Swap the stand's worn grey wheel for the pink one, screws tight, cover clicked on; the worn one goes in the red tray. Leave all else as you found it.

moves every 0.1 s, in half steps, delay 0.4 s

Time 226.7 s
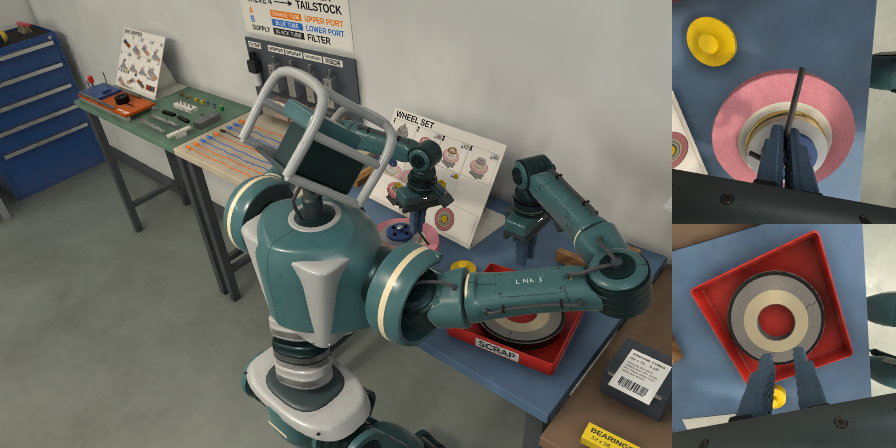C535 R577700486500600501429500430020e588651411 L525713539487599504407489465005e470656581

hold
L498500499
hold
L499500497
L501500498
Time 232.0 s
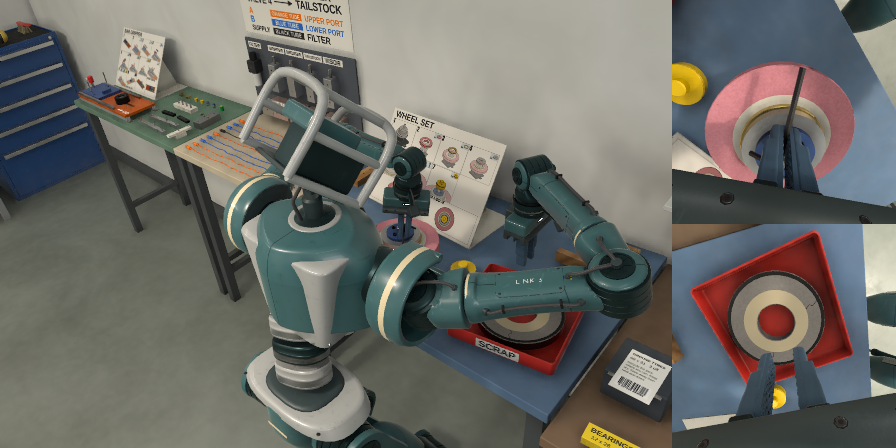C535 R577700486500600501429500430020e588651411 L517714539491599510403489519005e465656583

hold
hold
L493500503500514500500
L489500507500528500500
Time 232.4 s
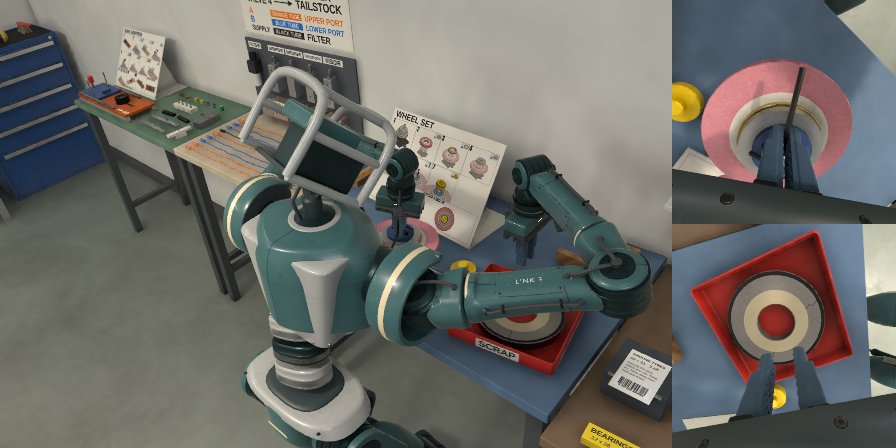C535 R577700486500600501429500430020e588651411 L514714539493599512408489538005e462656584

L486500508500530500500
L489500507500528500500
L493500503500518500500
hold
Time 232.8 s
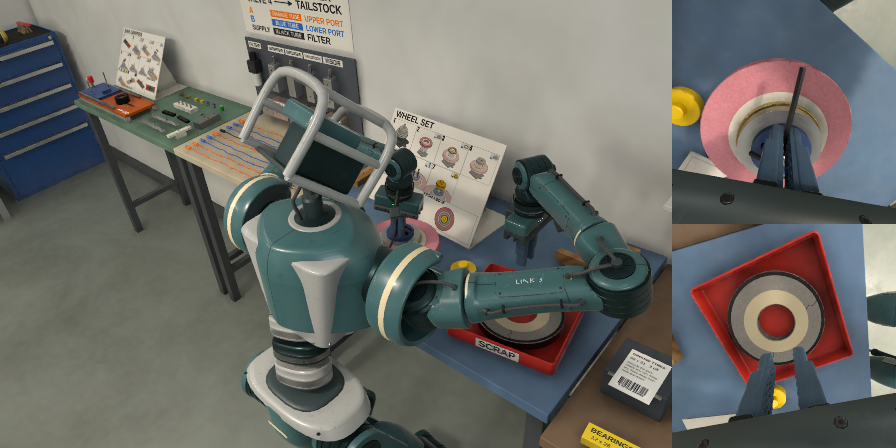C535 R577700486500600501429500430020e588651411 L513714540494599513412488545005e462656585

hold
L494500506500514500500
L489500510498528499500
L488500512498530499500
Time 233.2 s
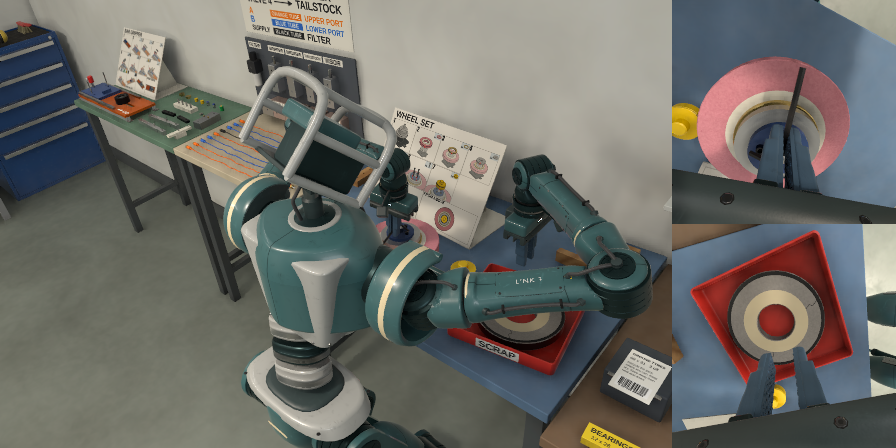C535 R577700486500600501429500430020e588651411 L511714541496599514420488559005e458657586

L489500510500528500500
L494500506500518500500
hold
hold
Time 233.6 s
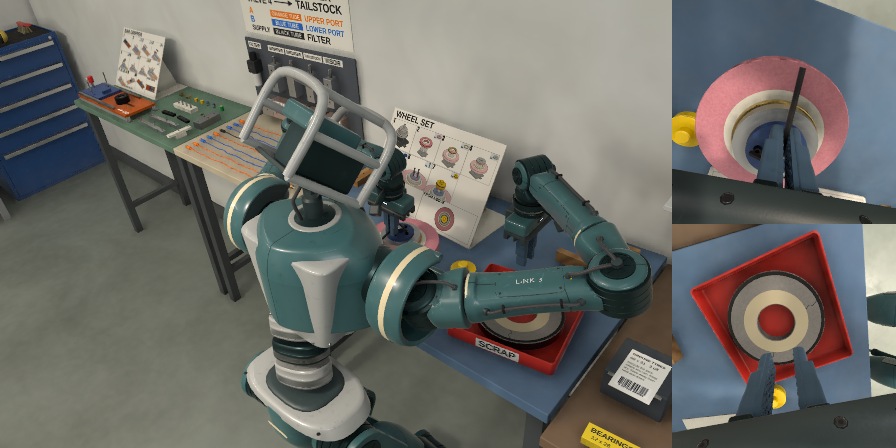C535 R577700486500600501429500430020e588651411 L510714543498599514429489570005e456657587

hold
L497500505500514500500
L492500509500528500500e482496503
L490500513500532500500
L493500512500528500500
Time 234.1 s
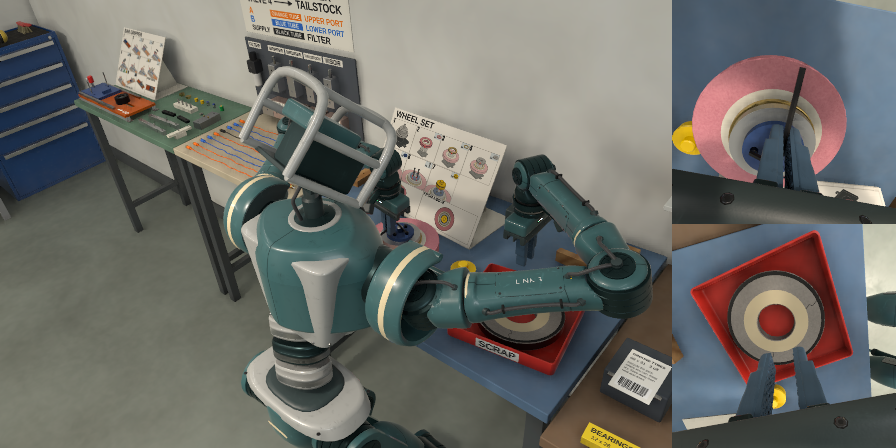C535 R577700486500600501429500430020e588651411 L508714544500599514437489577005e453658588

L498500508500518500500
hold
hold
L497500505500512500500
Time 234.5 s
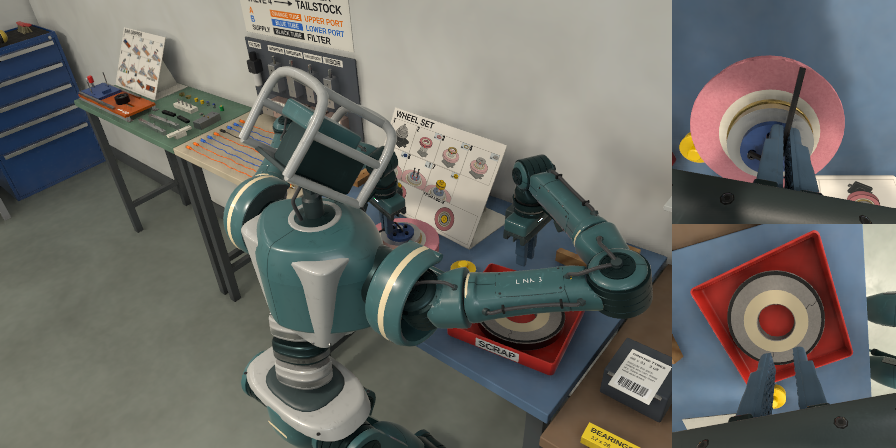C535 R577700486500600501429500430020e588651411 L507714546502599514453488588005e449658589

L494500513500526500500
L493500515498532499500
L494500513498530499500
L498500508500518500500
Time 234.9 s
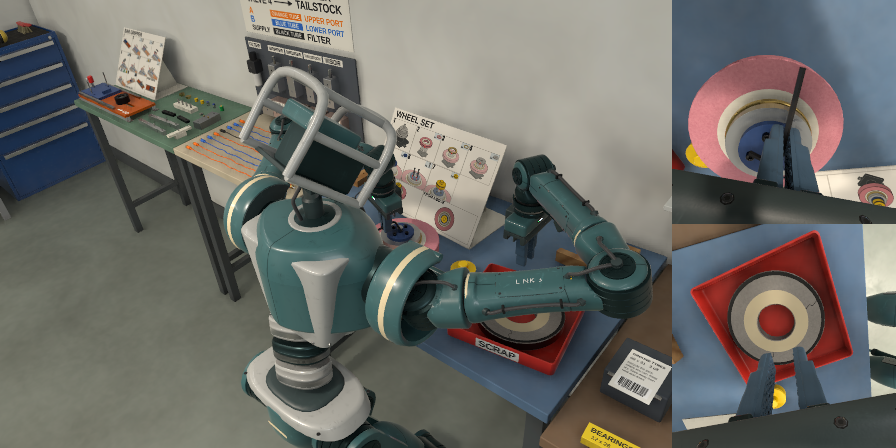C535 R577700486500600501429500430020e588651411 L507714547503599514459488591005e447658589

hold
hold
L502500497500492500500
L501498494500486500500
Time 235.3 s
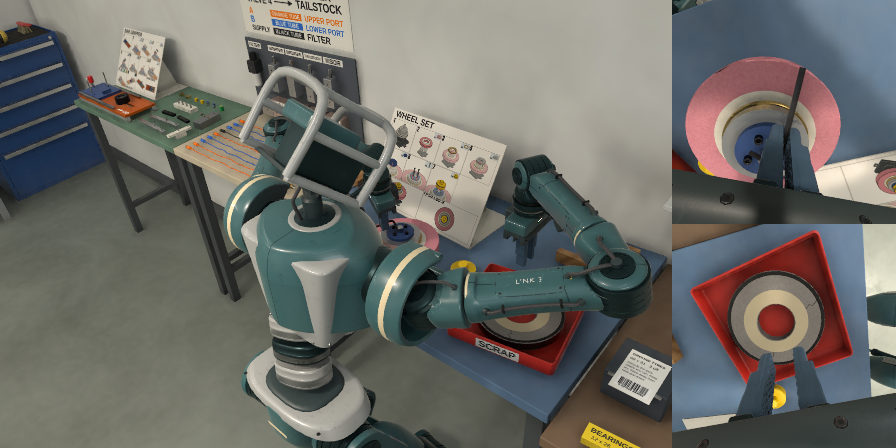C535 R577700486500600501429500430020e588651411 L505714550506599513479489597005e443660590

L500490496500490500500
L501484498500494500500
L505482499500488500500
L510484499500476500500
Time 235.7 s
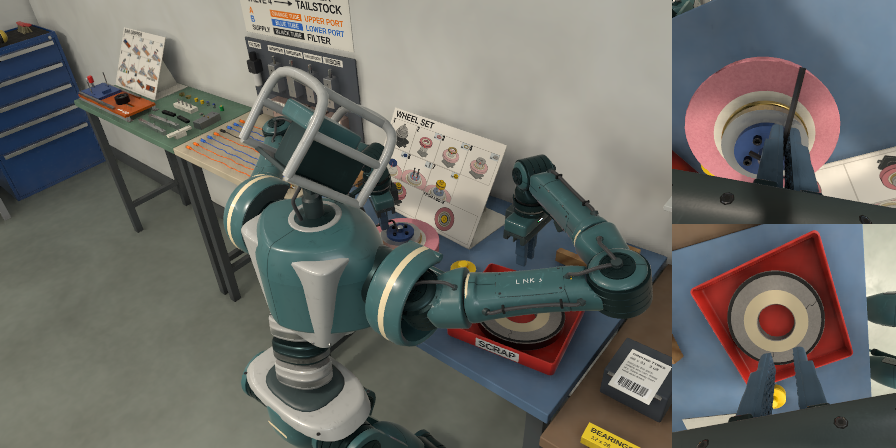C535 R577700486500600501429500430020e588651411 L506714549506599513479489597005e443660590

L515490498500460500500e526484492
L521498496500446500500
L524500496500440500500
L524500496502440501500
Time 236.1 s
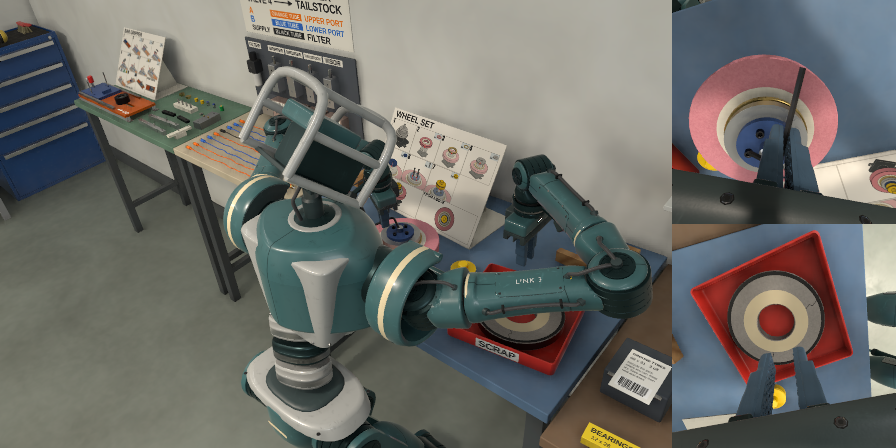C535 R577700486500600501429500430020e588651411 L506711549505599513471489595005e445658589

L524500496503440499500
L524500496501440498500
L524500496500440500500
L524502496500438500500e528490489
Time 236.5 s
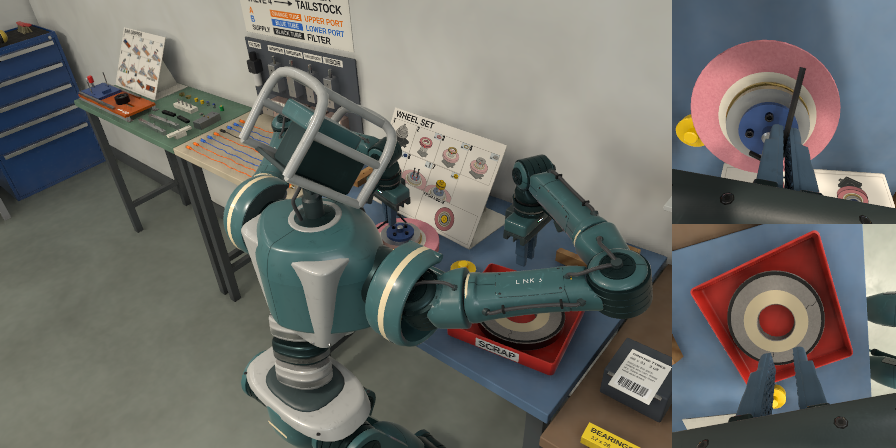C535 R577700486500600501429500430020e588651411 L510710548500599514437489577005e451656588

L525502494501438498500
L523498493501440498500
L525500494500440500500
L525500494500440500500
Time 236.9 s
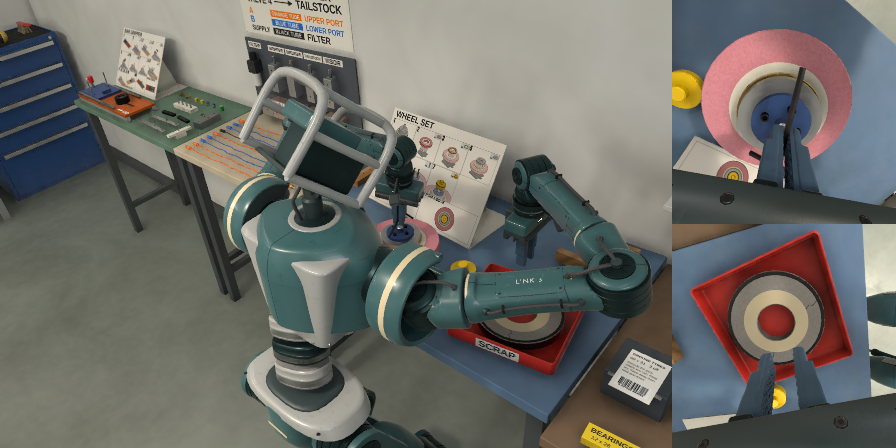C535 R577700486500600501429500430020e588651411 L516710547493599512407489535005e460654585

L525500494501440498500
L525500494501438498500
L525500494498438499500e518494490
L525500494498440499500e515492490
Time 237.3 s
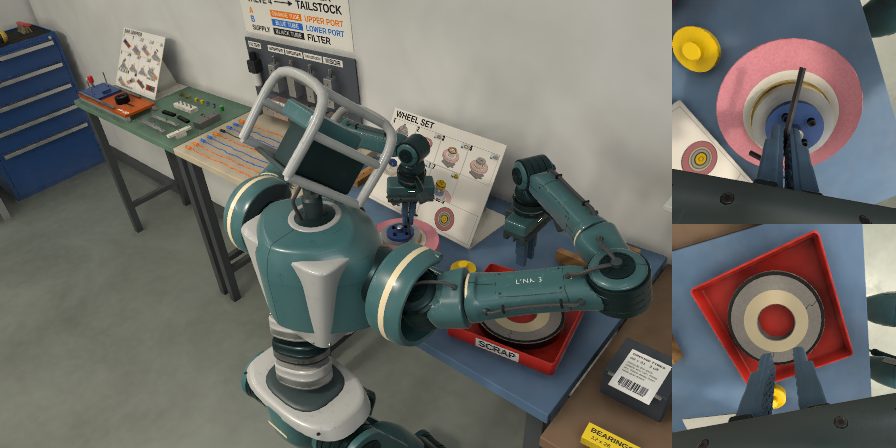C535 R577700486500600501429500430020e588651411 L522710545489599508401490489005e465654583

L525500494501444498500
L522500495501450498500
L511500497500470500500
L503500499
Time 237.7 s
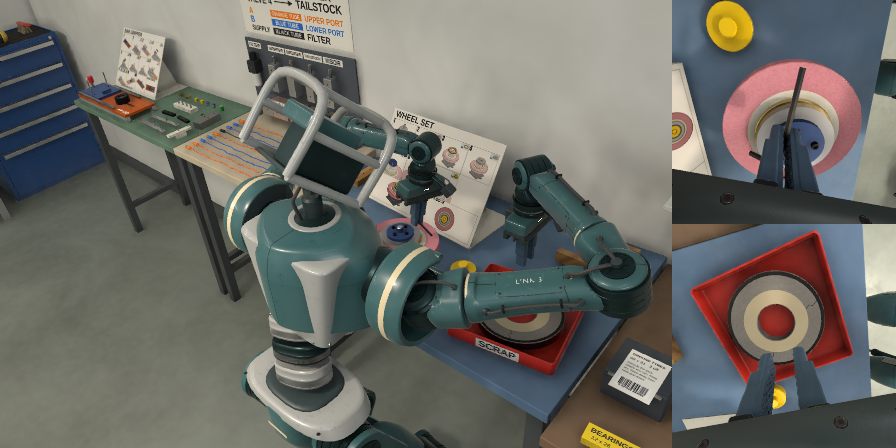C535 R577700486500600501429500430020e588651411 L527710544487599502417491445005e469653581

hold
hold
R500500500500500500510 L501476494482486499500
L502454489466470498500
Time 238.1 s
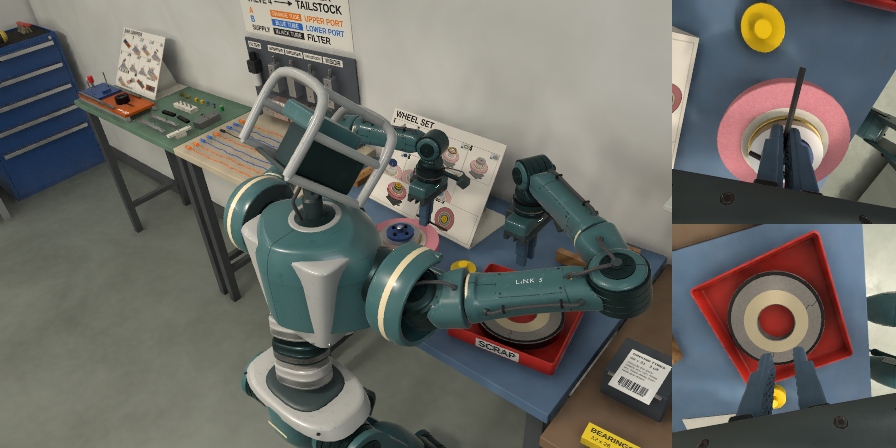C535 R577700486500600501429500430020e588651411 L531710543488599499437492423005e471653580

L504458486458462496500
R500500504503498499500 L509472482454460495500
R496496523518484497500 L511482481453458497500e459534522
R488490544537468497500 L511486481453456497500e457536521
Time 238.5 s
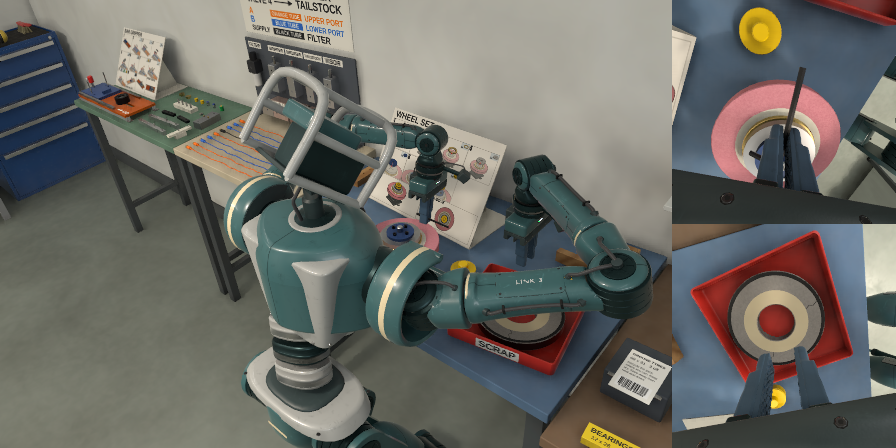C535 R577700486500600501429500430030e588651411 L531705542490598485446482418005e468654582

R483486555546458497500 L511486481454458495500e454536519
R480486560550454495500 L513486482454458495500
R479484562551454496500 L514486485452458494500
R480480560551454496500 L513486487452458494500
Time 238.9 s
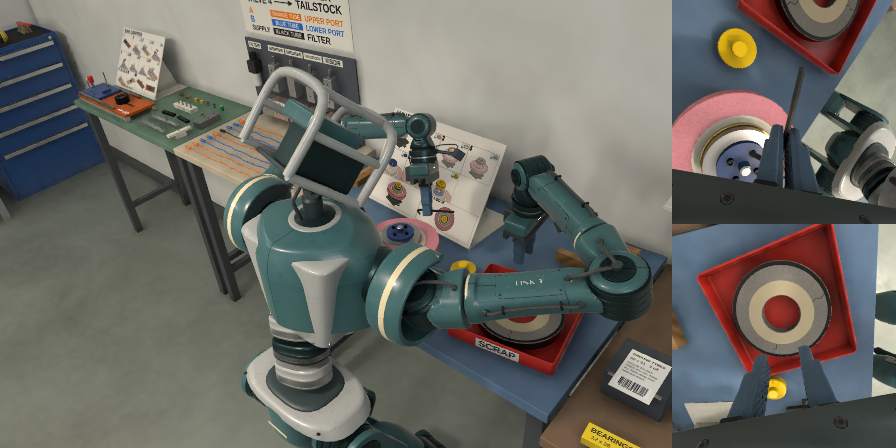C535 R576700490501599510435508424030e588651410 L533701538500589454469457416005e461659585

R479480558551454496500e494518475 L514486488453458497500
R477480558553454497500 L516484489453458497500
R476480556553454497500 L515484490454458495500
R477480554551452496500 L513486494454458495500
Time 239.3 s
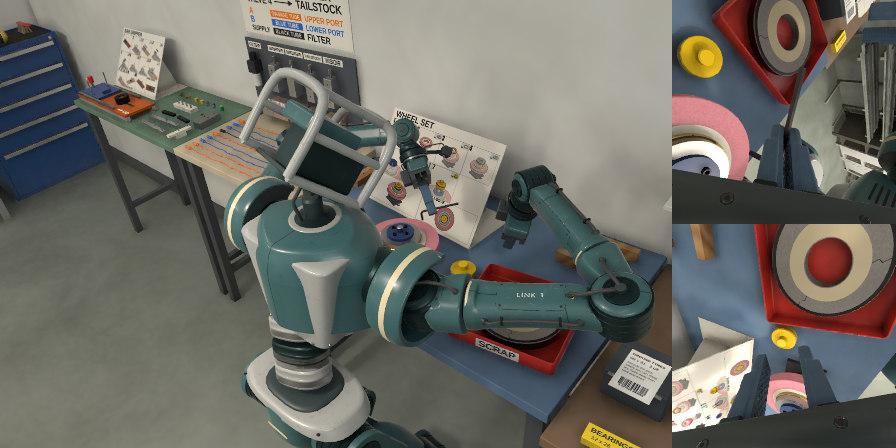C535 R572696503493589546464541416030e587657405 L536698534523567429492429430005e451668589

R475478553551452496500 L514486497455460497500
R474478555553454497500 L513488498463466496500
R473480556551456496500 L505494499479480497500
R468486558547460496500 L501498498
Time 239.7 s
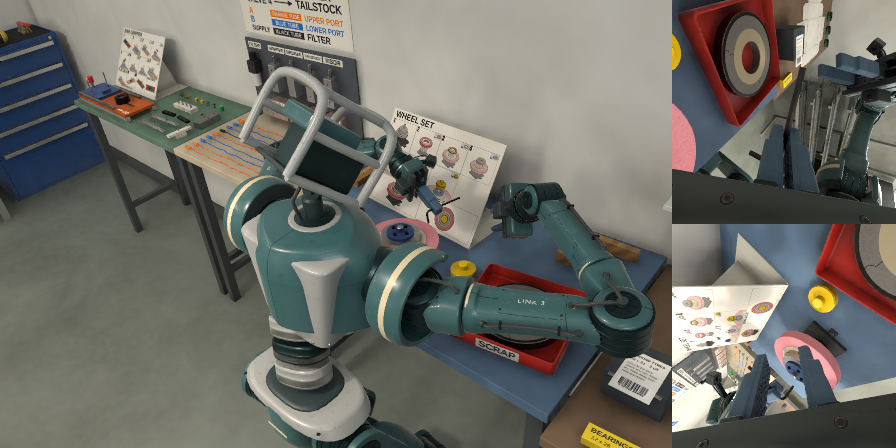C535 R567692515474566571494572431030e586661401 L539694532549538422508408461005e439678590

R461502561530476497500
R458516559513490498500
R472512535 L500500500500500500500
R491504511
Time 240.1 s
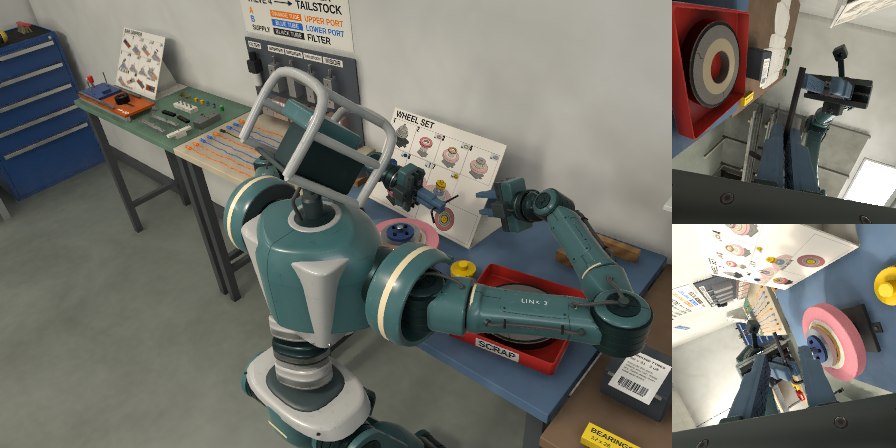C535 R561688528450538578515592465030e589669408 L541692531565519427512402485005e431685589

hold
hold
R491508511500500500488
R479516523
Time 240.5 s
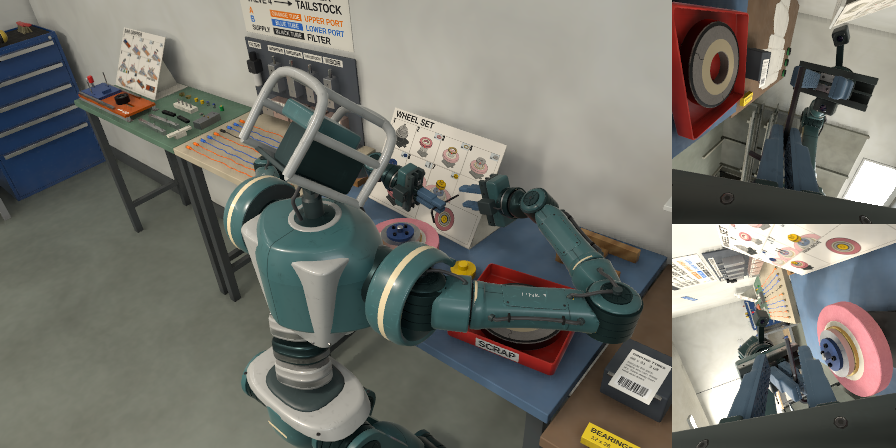C535 R554690538443531577518595476030e592675421 L541692531565519427511402485005e431685589

R476518528
R480516525
R488508516
hold
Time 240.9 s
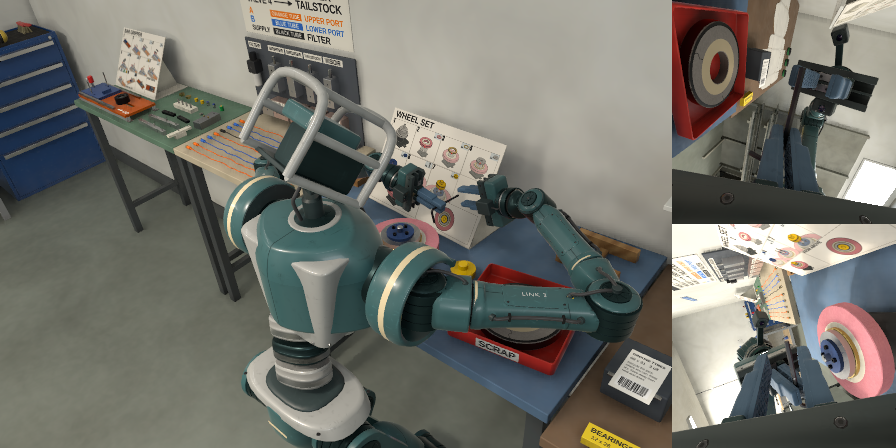C535 R551691540443530577518595476018e592676423 L541692531565519427512402485005e431685589

R500500500
hold
R500500500500502500482
hold
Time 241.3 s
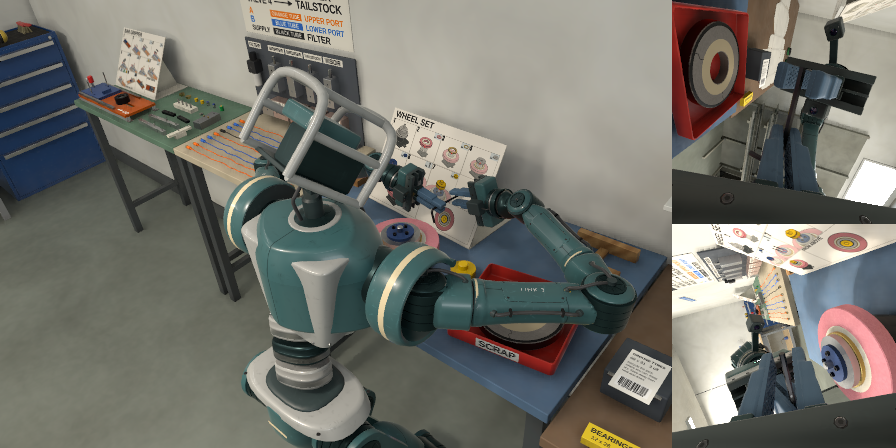C535 R548693544443530577518595476018e593677427 L541692531565519427512402485005e431685589

hold
hold
hold
L500500500499500502500
hold
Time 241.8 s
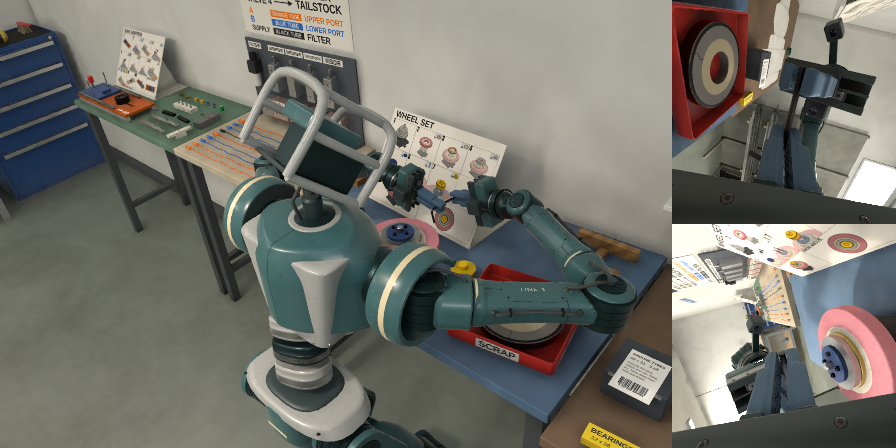C535 R548693544444530577518595476006e593677427 L541692531565519427511402484005e431685589

hold
L499500502499500502520
hold
hold
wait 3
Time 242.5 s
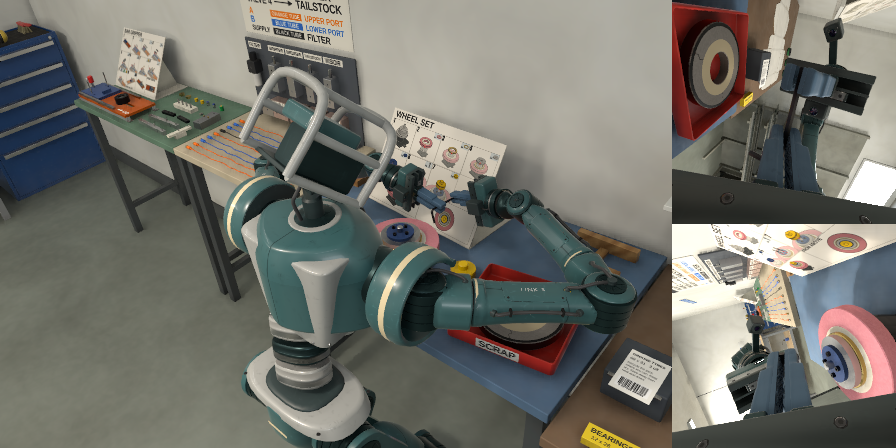C535 R549693544444530577518595475004e593677427 L541692531566519427512402485007e431685589

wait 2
L501500498509502505500
L504504498520502517500
L505506499529502525500
L503506502533504527500
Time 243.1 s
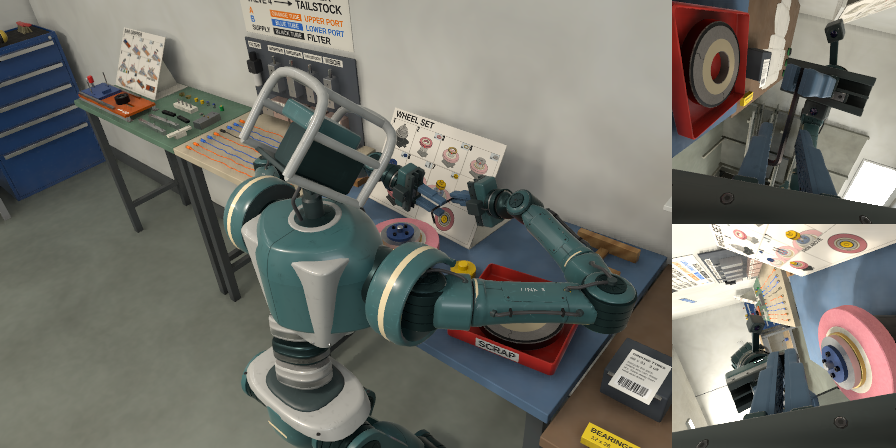C535 R548693544444530577518595476004e593677427 L541692531565519427512402485025e431685589

L502506504533504527500
L502506504533502527500
L502504504532502529500
L504504505532502529500
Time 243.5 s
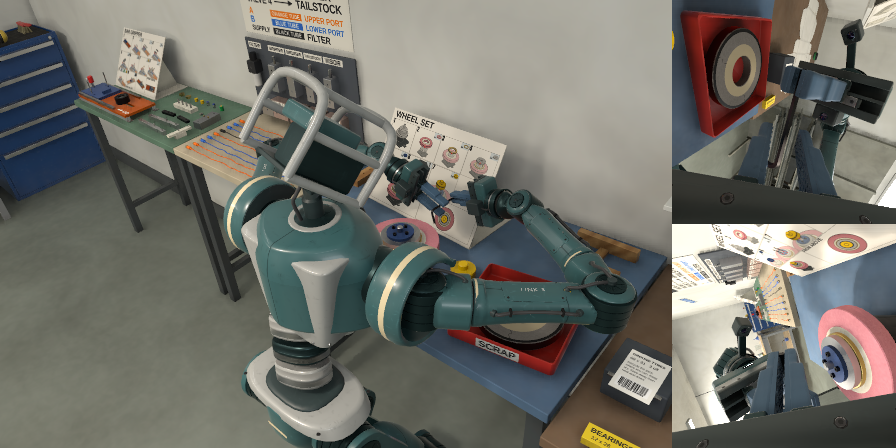C535 R548693544444530577518595476004e593677427 L542693531560540431524408468025e435676590

L503504507531504526500e548436482
L505502508530504523500
L507500509529502522500
L508502510528502524500
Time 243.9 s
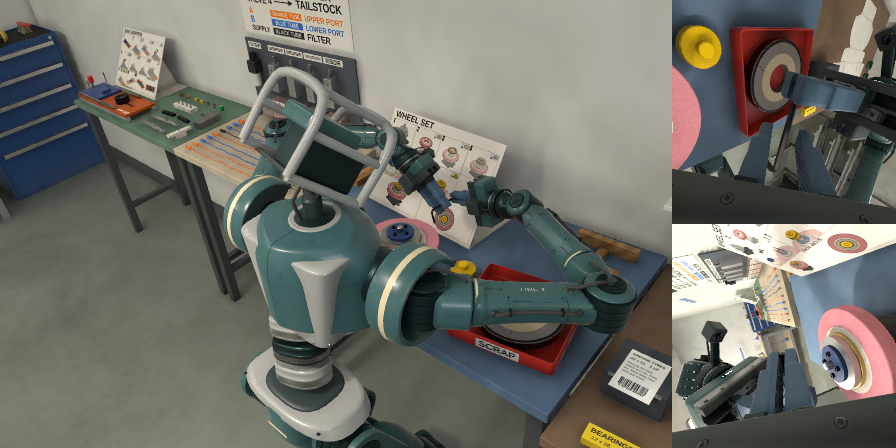C535 R548693544444530577518595476004e593677427 L542694532548567444541426447025e443661590

L507502511526502523500
L507500509526502523500
L505498508520502517500
hold
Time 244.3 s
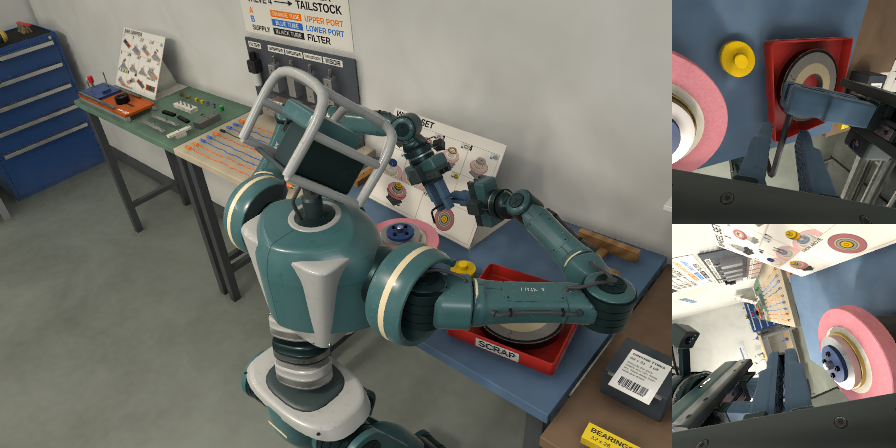C535 R548693544444530577518595476004e593677427 L544695535530588463553452430025e457646584

L501500503502500501500
hold
L501500498
L500500500500500500476
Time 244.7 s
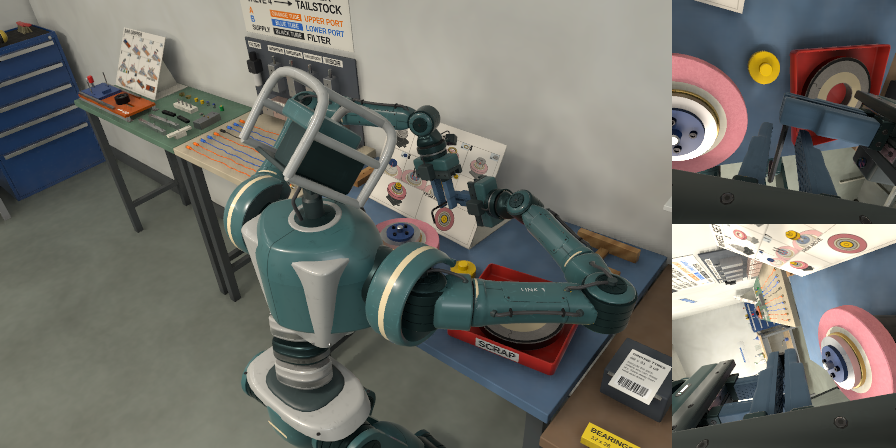C535 R549693544444530577518595476004e593677427 L545694536519595475557469424025e464641579

L499502502
L498502503
hold
hold
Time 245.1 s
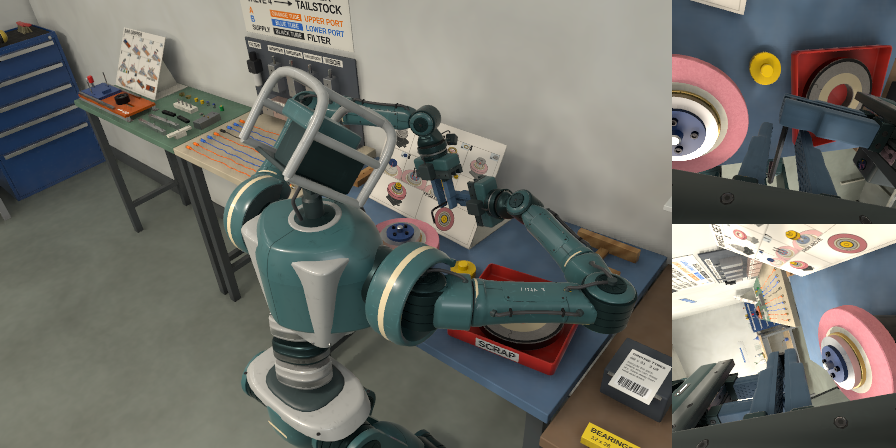C535 R548693544444530577518595476004e593677427 L545695536519595476557469424023e464641579

hold
R500500500500500500516 L502500501500500500500
hold
hold
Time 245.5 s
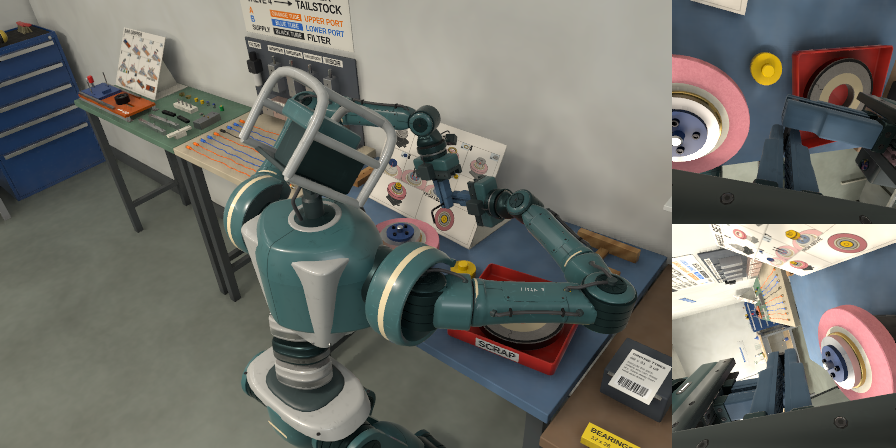C535 R548693544444530577518595476004e593677427 L545695537519595476557469424004e464641579

hold
hold
hold
R503498495
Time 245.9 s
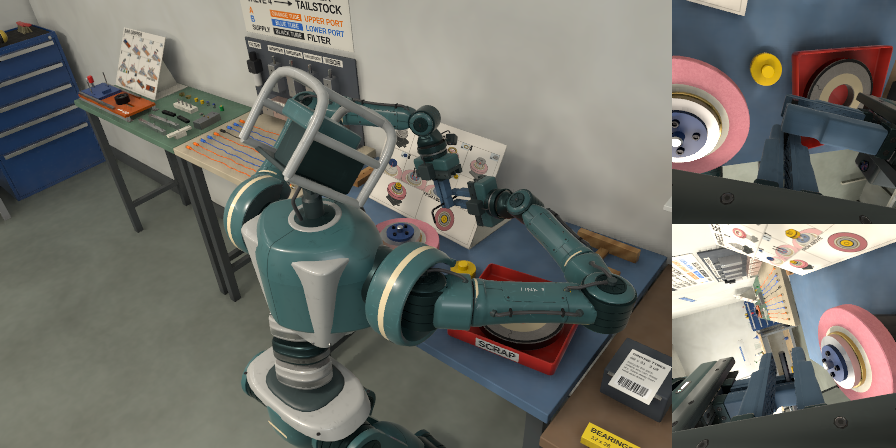C535 R548693544444530577518595476020e593677427 L545695537519595476557469424004e464641579

R518490474
R534484451496504500500
R544488435481516500500
R544500431466530503500 L495500504502498501500
R539510435455542505500 L479510532508492507500e486488501
R534516439449546504500 L461520561514484515500
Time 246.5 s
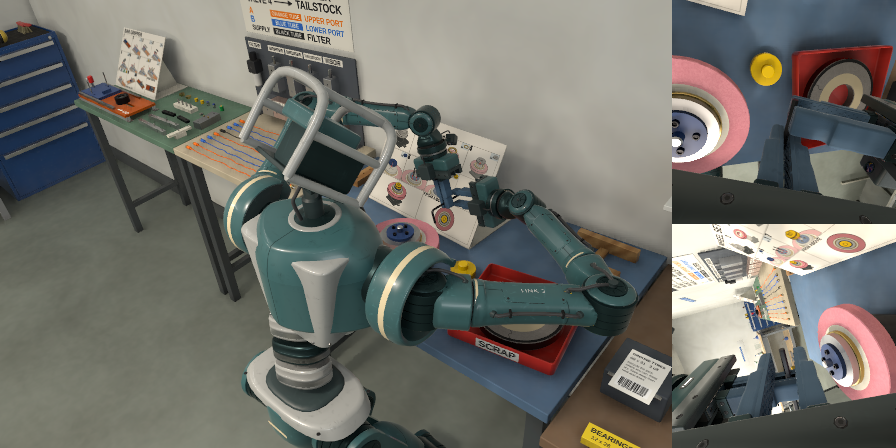C535 R551692540444531577518595475020e592676421 L545695537519595475557469424004e464641579

R532518440446548505500 L447526580518478520500
R531520437445550506500e489458484 L443530587519476523500
R532518435443550505500 L448536578518480520500
R531518432444548504500 L458540561516484516500
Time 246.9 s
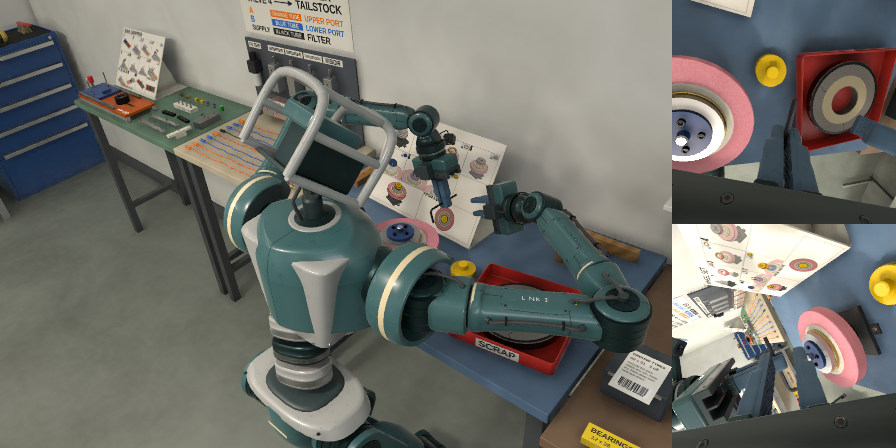C535 R560692527460548578508587451020e589667409 L543696540518596479559472424004e462640579

R530518431446548505500 L477544535508490510500e496504502
R528516430445548506500 L494540510502496504500e503508502
R526514429443548505500 L500524500
R523512430445548506500
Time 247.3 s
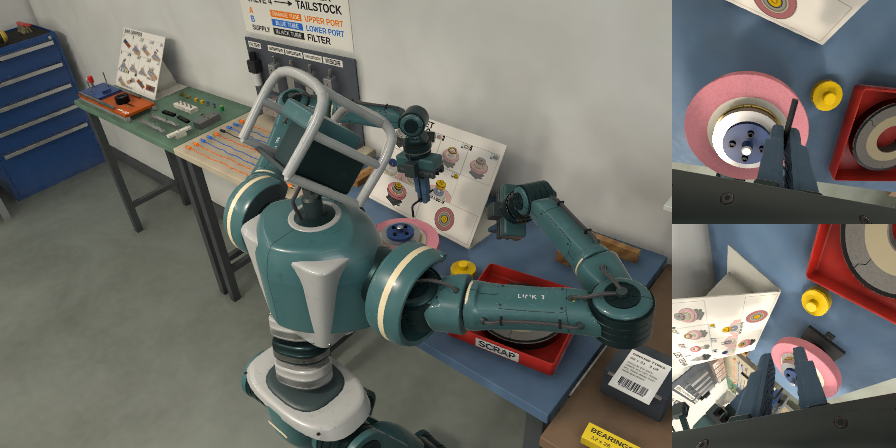C535 R568696511487579559477556420020e587657404 L530704559504600495575494434004e455640582

R521508438450544505500
R515506448458534503500e502478524
R509504470475520503500
hold
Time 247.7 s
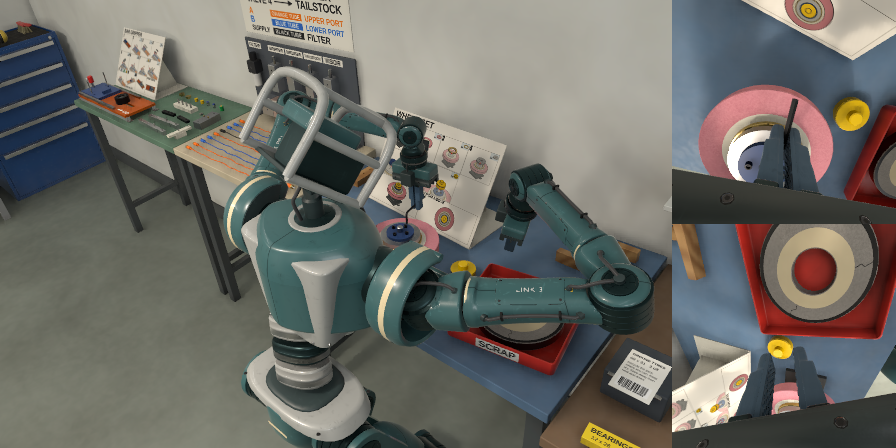C535 R573699497499595530449525418020e587653407 L528710562501600498577498436004e456641582

R498502499
hold
hold
hold
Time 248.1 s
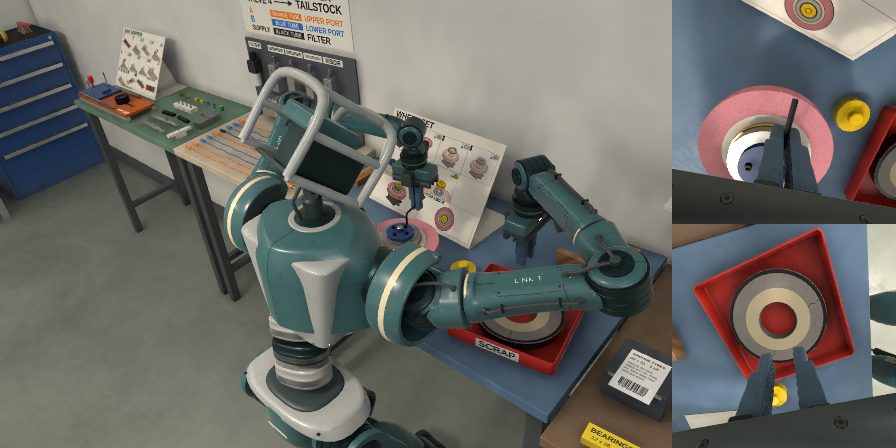C535 R577700486500600501428501431020e587649411 L528710562501600498577498436004e456641582

L496500502500496500500
L494500506500492500500
L492500505500490500500
L492500505500490500500
L495504504500492500500
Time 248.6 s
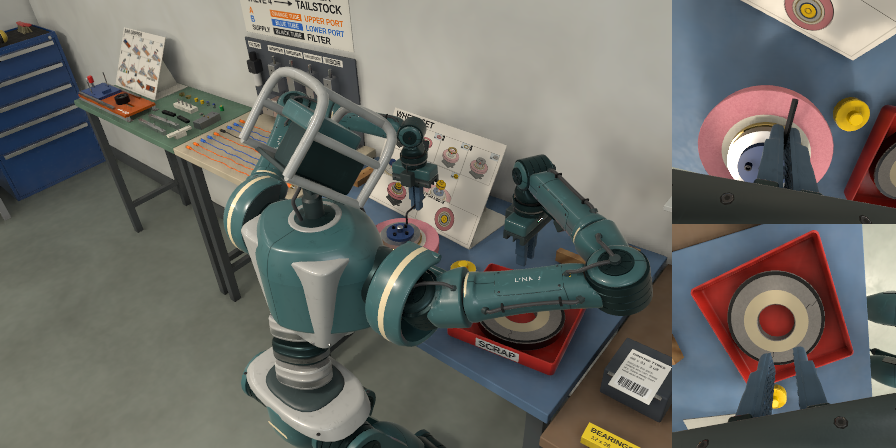C535 R577700486500600501428500430020e587649411 L528710562501600498577498436004e456641582

L496506502
L499508502
L501508498
L505506496500510500500
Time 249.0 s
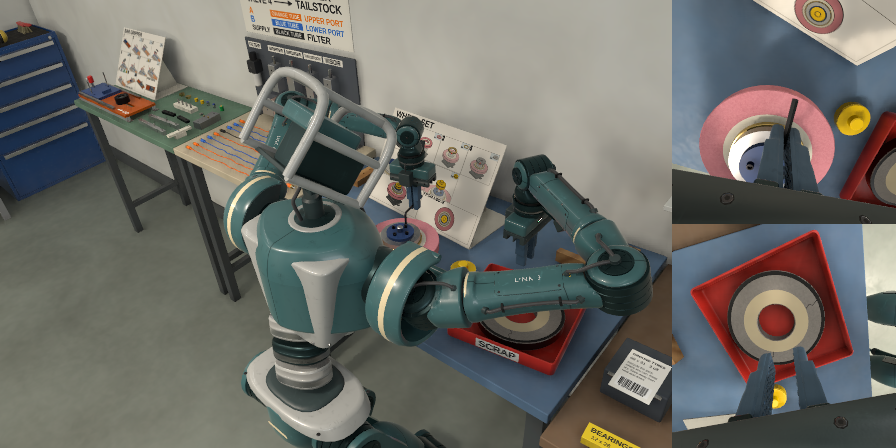C535 R577700486500600501428500430020e587649411 L527710563501600498582498442004e454641583

L508502495500518500500
L508502495500520500500
L506500494501518498500
L506500494501518498500
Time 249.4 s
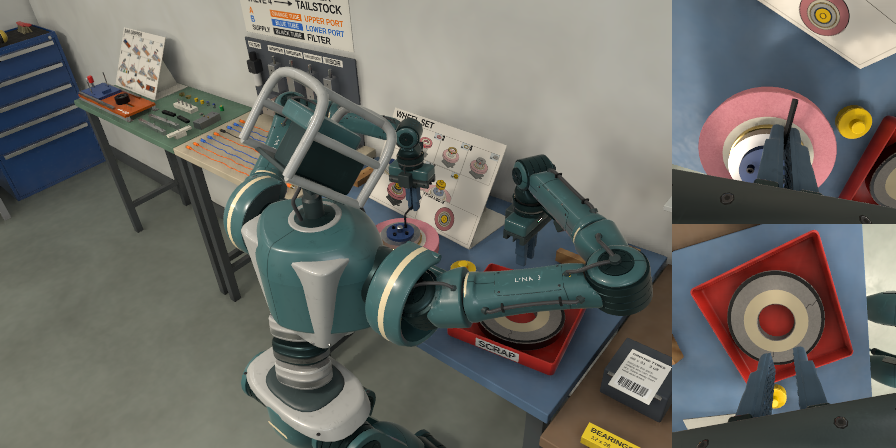C535 R577700486500600501428500430020e587649411 L526712563501600498582498443004e454642583

L506500494500518500500
L507502492500520500500
L507500492500522500500e509498496
L507500492500522500500e509496496
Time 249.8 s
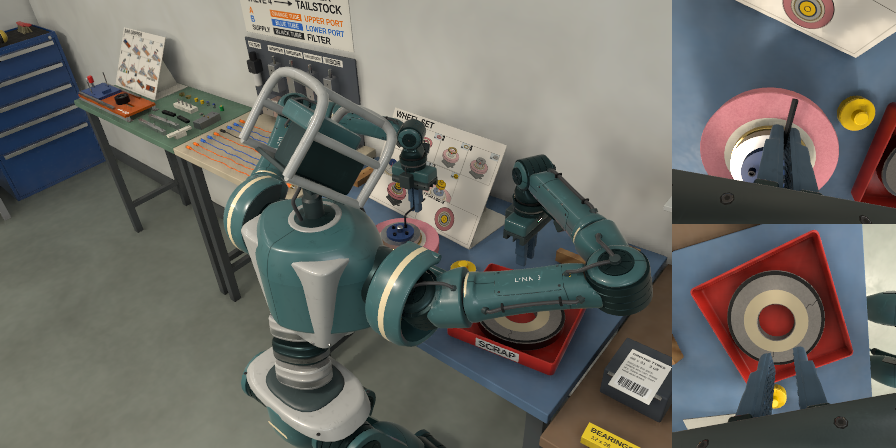C535 R577700486500600501428500430020e587649411 L528712562501600498572498431004e456643583

L505500491500520500500
L503500495498512499500
hold
hold
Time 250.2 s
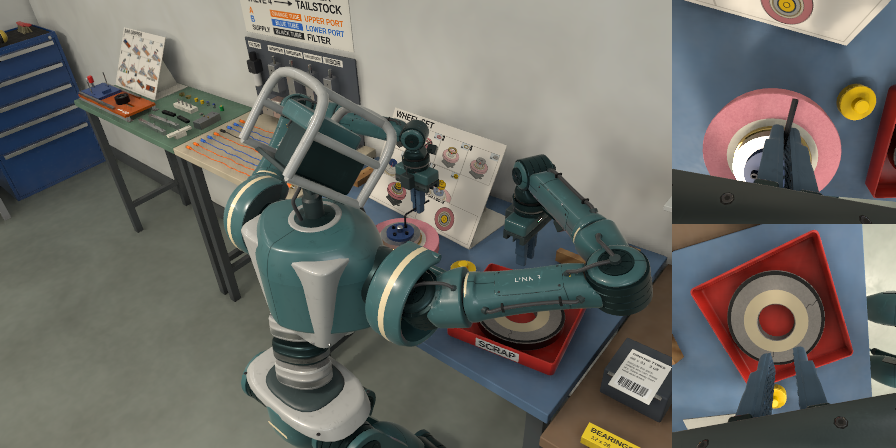C535 R577700486500600501428500430020e587649411 L529712561500600498560499420004e458643582

L503502495501514498500
L506502490501526498500
L506502487500530500500
L506504487500530500500
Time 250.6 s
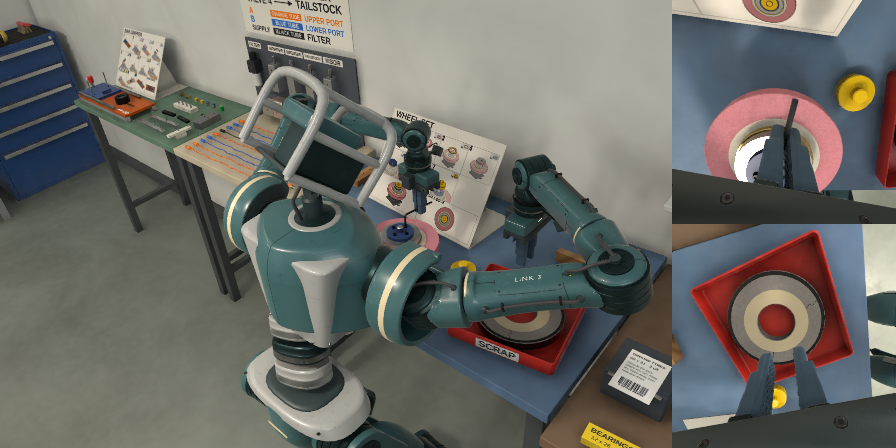C535 R577700486500600501428500430020e587649411 L530712560500600497553498415004e458643582

L502504492500518500500
hold
hold
L501502494500514500500
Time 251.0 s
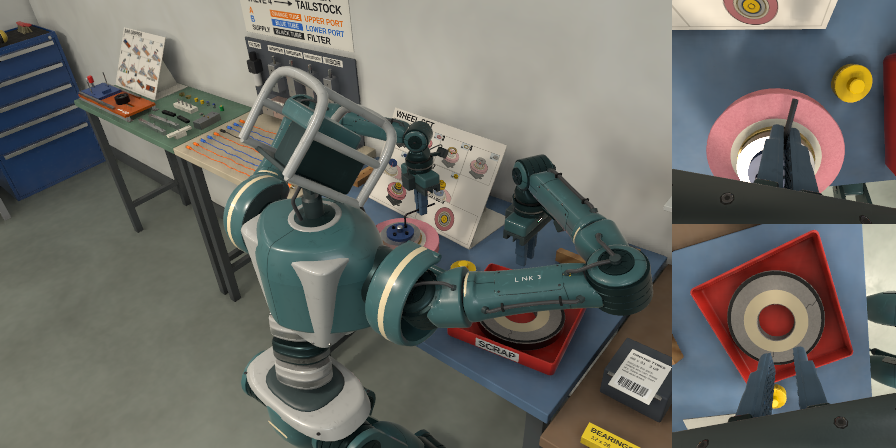C535 R577700486500600501428500430020e587649411 L531712558500600498539498408004e460644582

L503502488501528498500e507498497
L501502487501530498500e504498498
L501502487498528499500e505502499
L501502491498518499500
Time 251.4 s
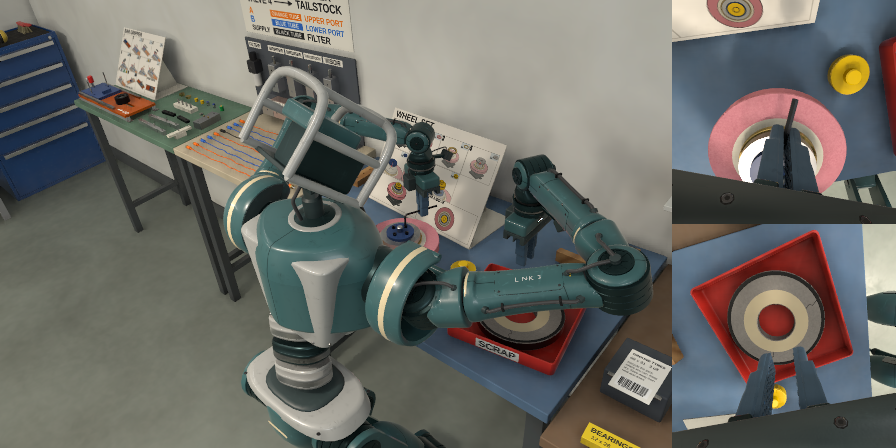C535 R577700486500600501428500430020e587649411 L531712557499600498532498405004e461645582

L499502497500506500500
hold
hold
L499502495500512500500
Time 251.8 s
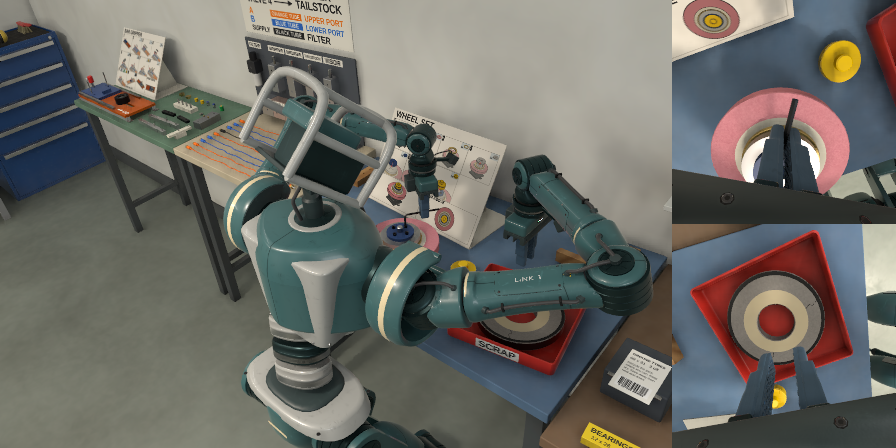C535 R577700486500600501428500430020e587649411 L532712554499600498510498401004e462644581

L498502487500526500500
L499502486500532500500
L498502487498530499500
L498502492498518499500
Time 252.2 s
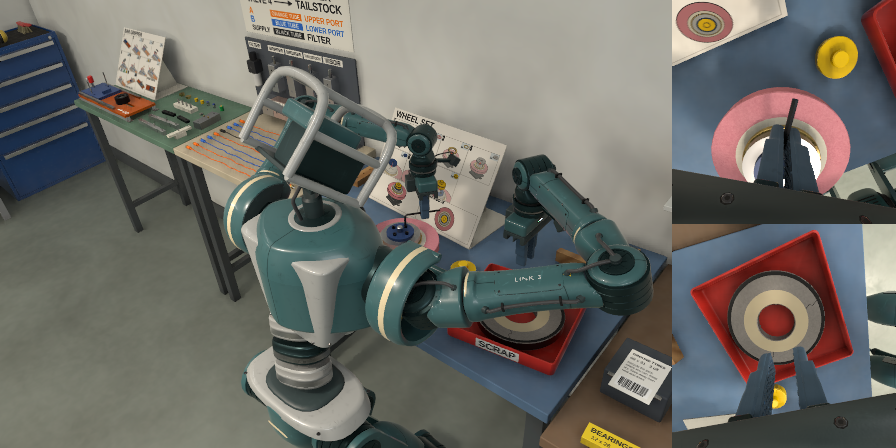C535 R577700486500600501428500430020e587649411 L532712554499600498506498400004e463645581

hold
hold
L497500493500512500500
L496500488500526500500
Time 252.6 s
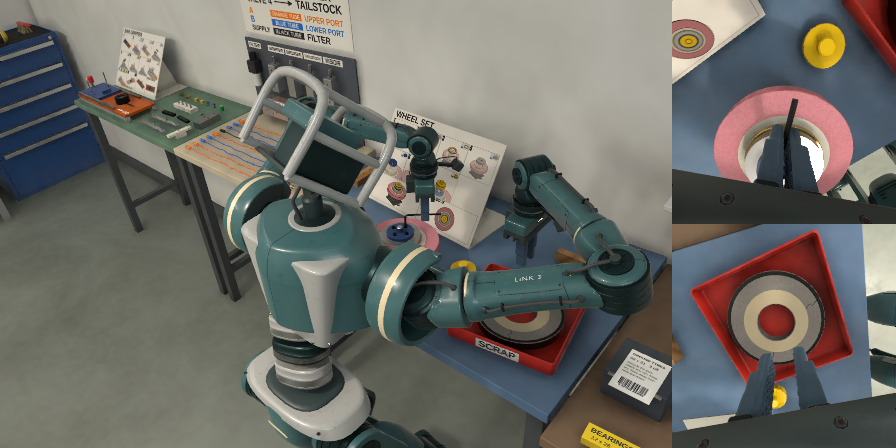C535 R577700486500600501428500430020e587649411 L532712551498600498486498401004e464646581

L494500487500532500500e505496496
L494500487500530500500
L495500492499518502500
L497500498499508502500
